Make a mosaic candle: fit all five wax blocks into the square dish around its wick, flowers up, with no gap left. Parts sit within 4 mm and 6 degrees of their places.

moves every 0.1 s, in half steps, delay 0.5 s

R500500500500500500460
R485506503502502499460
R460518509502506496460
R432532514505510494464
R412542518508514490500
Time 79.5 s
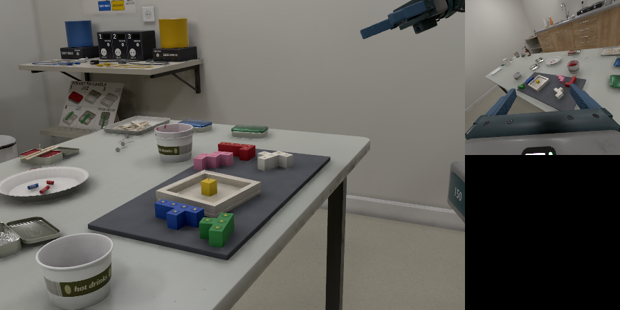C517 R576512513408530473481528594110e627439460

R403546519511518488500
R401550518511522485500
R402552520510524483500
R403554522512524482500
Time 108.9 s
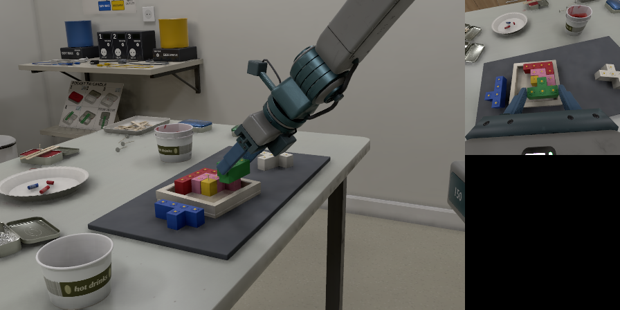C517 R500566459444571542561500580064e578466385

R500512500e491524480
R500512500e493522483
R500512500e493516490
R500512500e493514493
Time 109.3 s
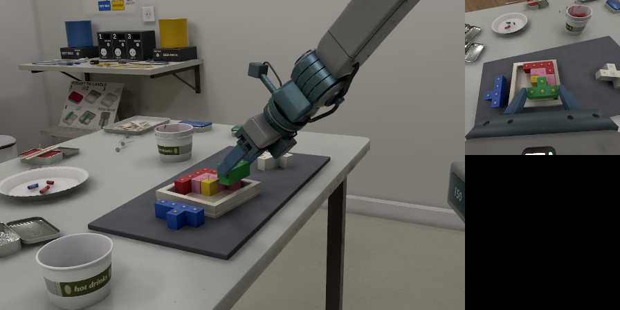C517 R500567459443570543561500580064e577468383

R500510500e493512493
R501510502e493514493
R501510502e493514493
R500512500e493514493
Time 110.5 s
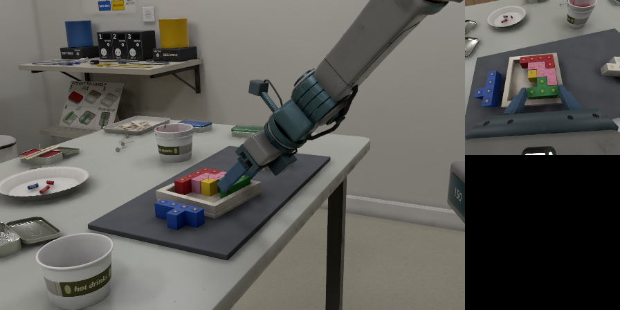C517 R500574459443570543561500579064e573477378

hold
hold
hold
hold
R499472498499498498500
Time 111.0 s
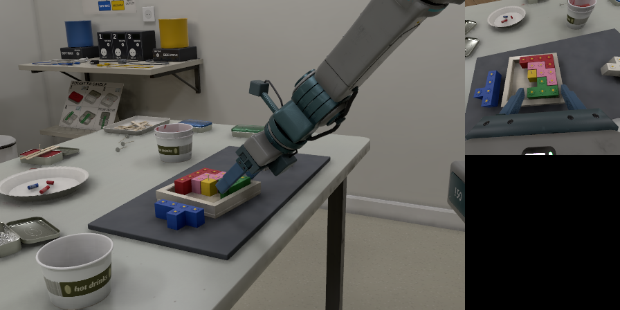C517 R500574459443570543561500580071e573478377

R495448496497492495500
R486446488491470487500
R478466479487452478500
R475478478488448476500
R477482482492456481500
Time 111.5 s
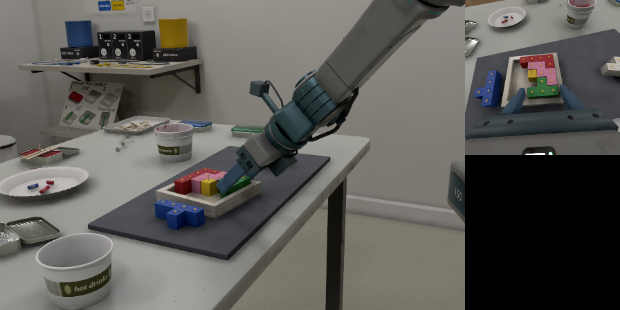C517 R500573459443570543560500580071e574476378

R480488482494462485500e505466594
R479492481494462485529e493494539
R477496477496452476500e476516500
R474498474498442470500e460528489
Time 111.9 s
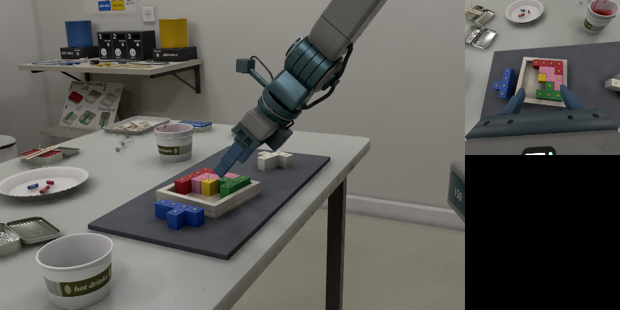C517 R496564456444579523538500593071e578455404

R473498475501436467500e451534490
R473500475504434468500e448540492
R472502473508434470500e448544492
R472502473511436470500
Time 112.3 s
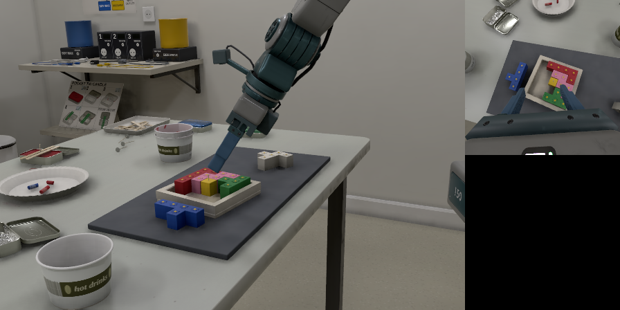C517 R492562452449586505510500600100e577452416

R470504472513436474500
R467510470517436476500
R467518470521436478500
R470526472521442481500
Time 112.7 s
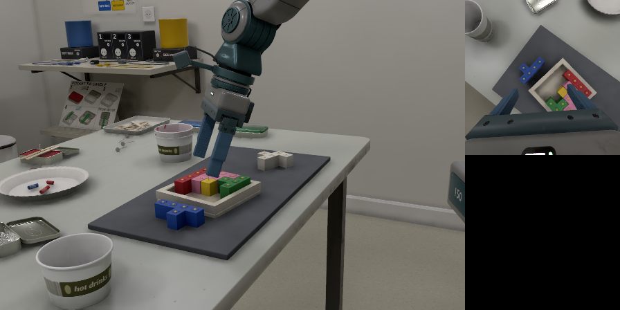C517 R486562447472595490465499594100e567460414

R479534481514462488500
R489534491505482494500
R496522498
hold
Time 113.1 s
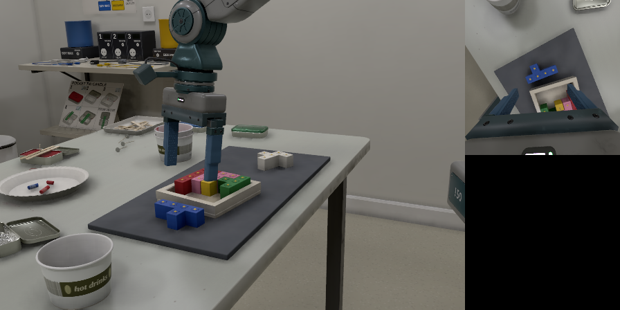C517 R480564441493600494428499569100e558469411

hold
hold
hold
hold
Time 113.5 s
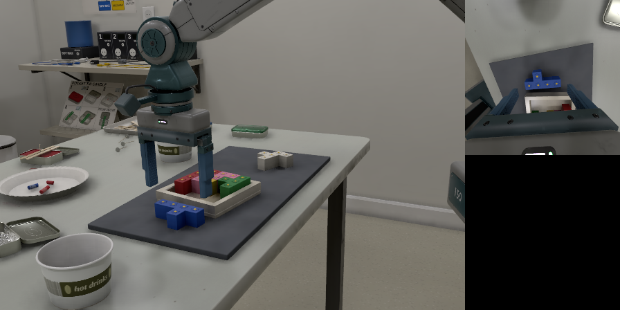C517 R477570438500600500416500555100e553476409

hold
R501510502
R502520503501502502500
R501528504
R498530501
R500528500
R500520500
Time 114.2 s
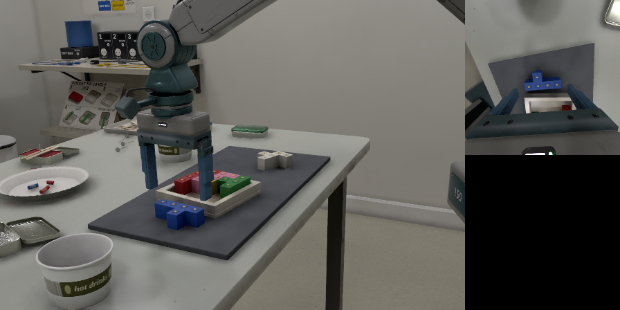C517 R477571438500600500417500555100e553476409

R500510500
hold
hold
R500498500498500501481
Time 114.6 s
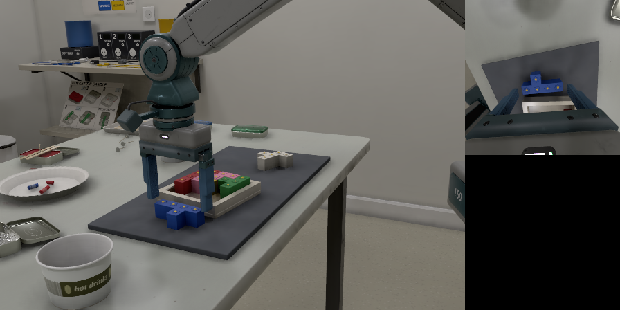C517 R477577439499600500417499556100e551478409

hold
hold
hold
R501500502500500500493
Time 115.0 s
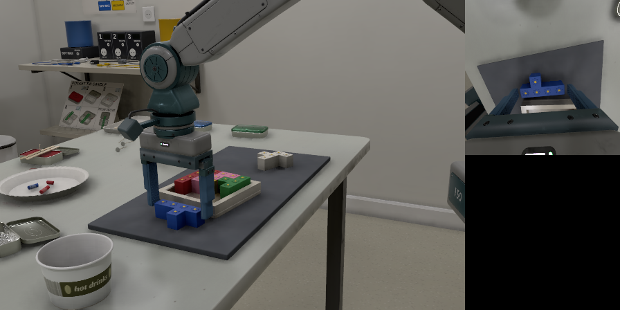C517 R477578439499600500417499556100e551479409

R501500502500500500504
hold
hold
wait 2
R500470500
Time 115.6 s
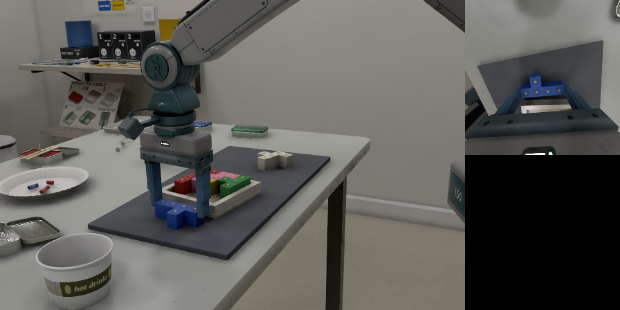C517 R477578439499600500417499556087e551479409

R500444500500494500500
R498440504500470500500
R496460508502446499500e507482517
R494474512500432500500e502488520
R495478511499428498500e503488525
R496480512499428498500
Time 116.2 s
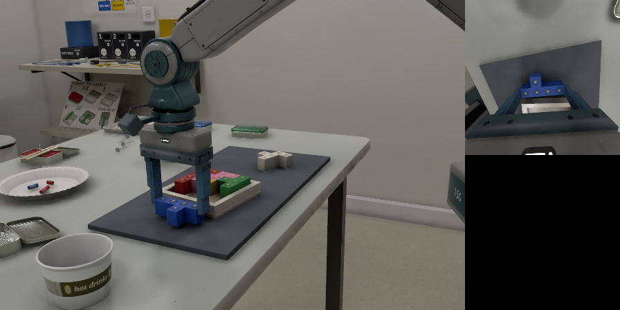C517 R477573439499600500416499555087e552476410

R495484513500430500500
R498486514500430500500
R496486512500428500500
R496488512500428500500
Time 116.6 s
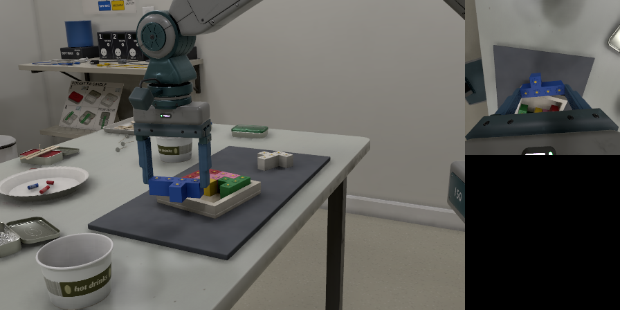C517 R476566441499600500401499515087e554473414

R496492512500428500500
R499492513500428500500
R499494513500430500500
R501494512500430500500
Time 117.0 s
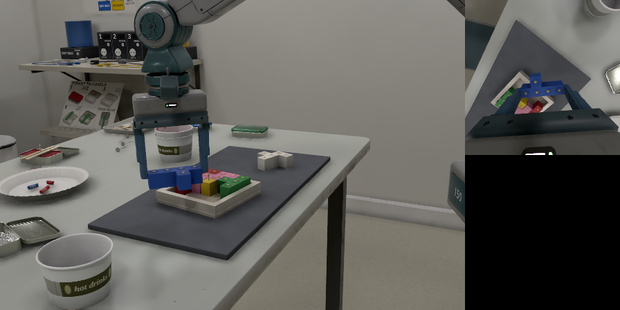C517 R476563443500600500406500466087e554471420

R500498510499428498500
R502498510499428498500
R502500510500428500500
R504500509498430501500e504494517
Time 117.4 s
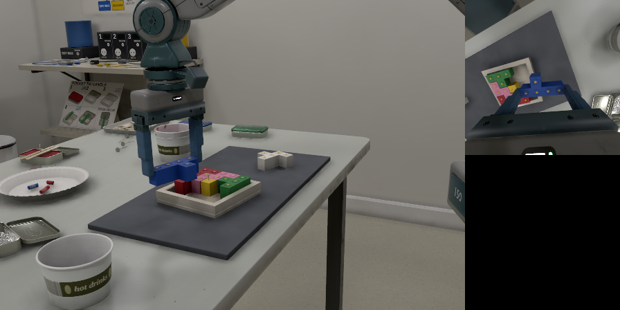C517 R475561446500600500434500425087e554469425

R505500511498430501500
R506502513500428500500
R506502513500428500500
R508506511500428500500
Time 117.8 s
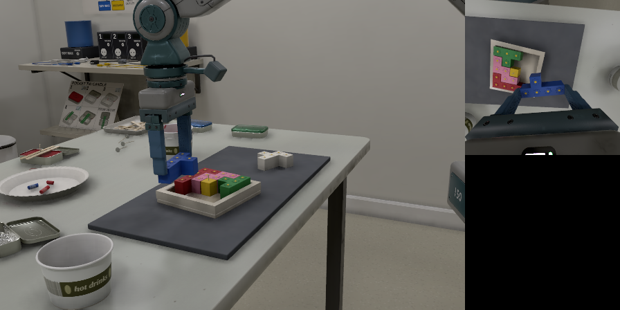C517 R475561448500600500478500402087e555468431

R509508513500428500500
R512510514500428500500
R510512515500432500500
R508522511500452500500
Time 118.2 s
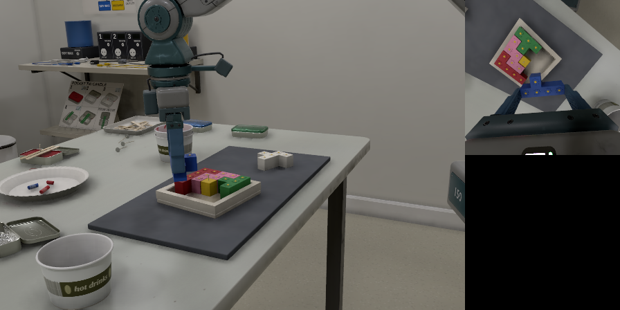C517 R476561450500600500528500404087e555467435

R506528508500472500500
R502522503
hold
hold
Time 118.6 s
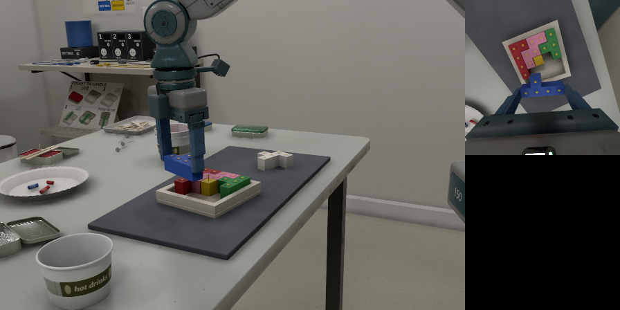C517 R478563453500600500570500429087e556466440

hold
hold
hold
hold
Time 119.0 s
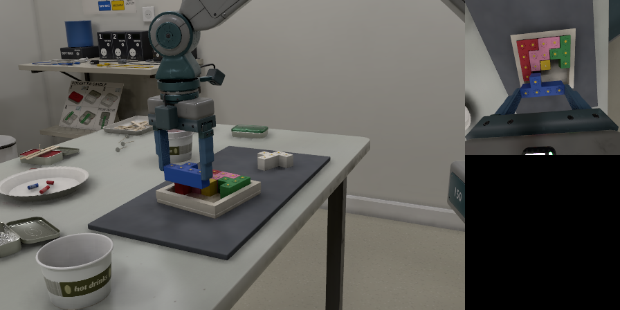C517 R479567454500600500579500438087e555467442

R503502500
R504506502498498501500
R502510503
R501510502
R500512500
R500512500
R500512500
R501512502
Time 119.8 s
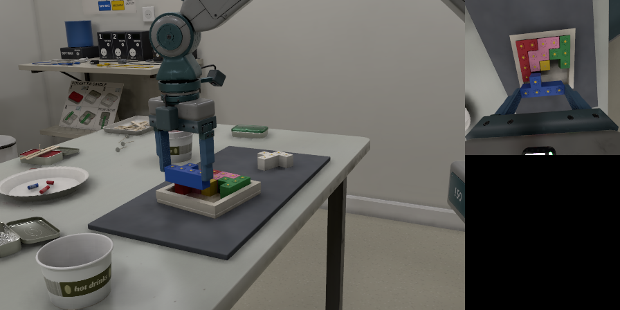C517 R479568454500600500579500439087e556467442

R501512502
R500512500
R500510500
R500510500
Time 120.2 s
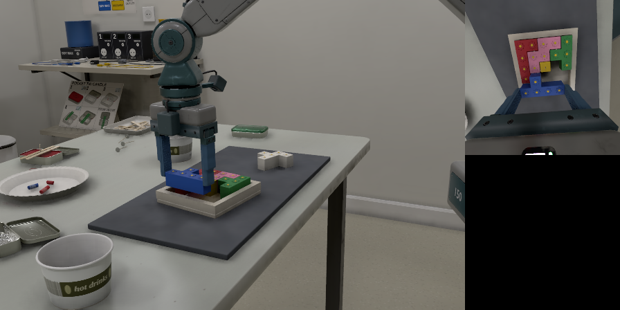C517 R479571454500600499579500439087e555468442

R500510500
R500512500
R500510500
hold
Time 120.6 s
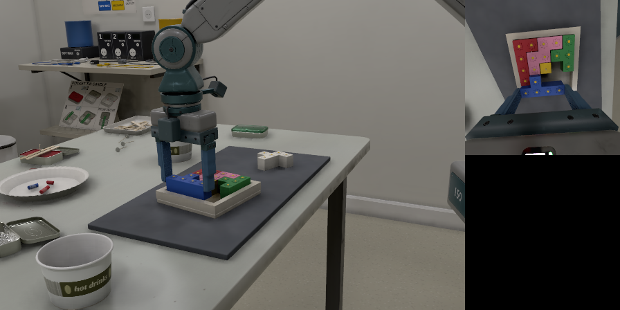C517 R479573454500600499579500439087e554469442

hold
R500502500500500500514
R500502500500500500507
hold
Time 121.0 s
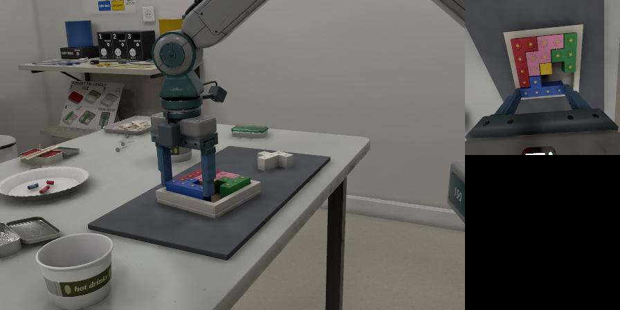C517 R479576454500600499579500439087e553470443

hold
hold
hold
R501468502500504500500
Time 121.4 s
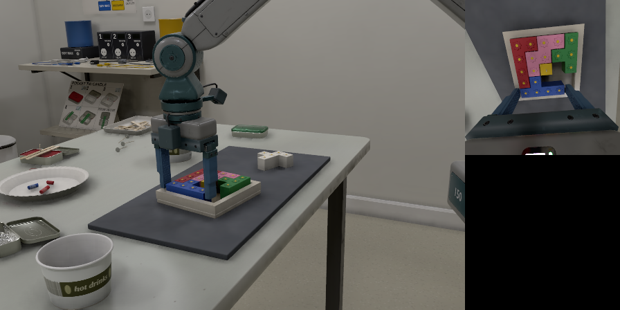C517 R479576454500600500579500439095e553470442

R506440508500510500500
R527428532500532500500
R547444557499554498500
R561464572499568498500
R561480572500572500485
R558494569502574499500
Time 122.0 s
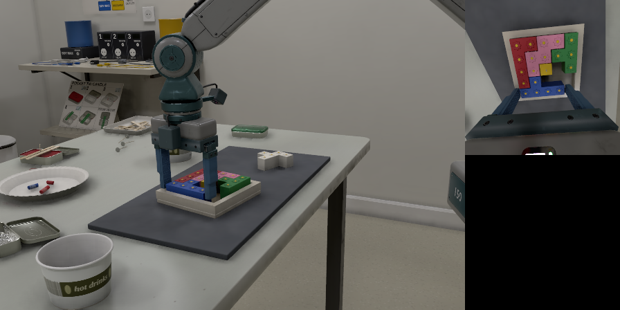C517 R479572455500600500578500437094e555467442

R554498567502574499500e520484501
R554500567500574500500e516488501
R553500565500574500500
R556500566500572500500
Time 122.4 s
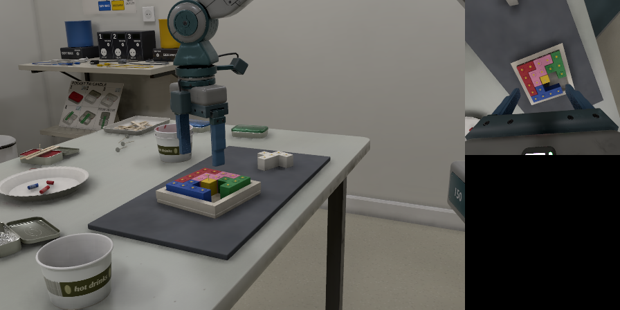C517 R489562466500600499550499413093e563460444

R556500566499572498500
R558500569500572500500
R559502574500572500500
R558514572500566500500
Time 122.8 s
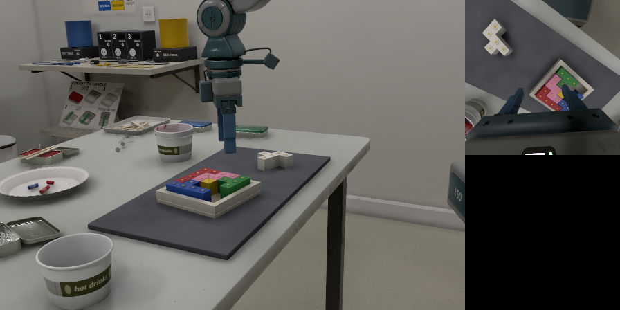C517 R500562480499600499500499400079e567457445

R551526562500556500500
R535538539502534499500
R515538518502514499500
R505526504
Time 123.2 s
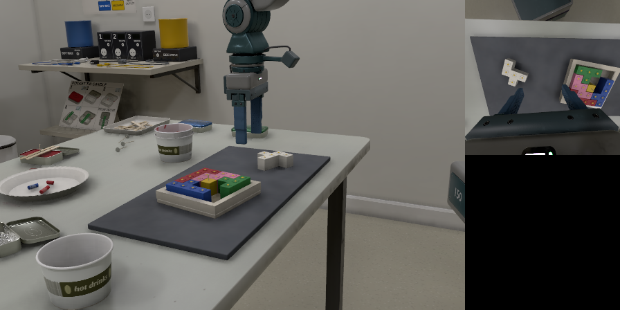C517 R511562493499600499451499413079e570455448

hold
R500500500500500500500
hold
hold
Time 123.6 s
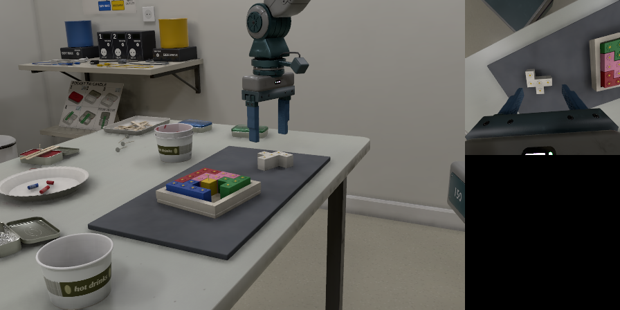C517 R520568504499600500425499434079e568457452

hold
hold
R502508499
R503518500
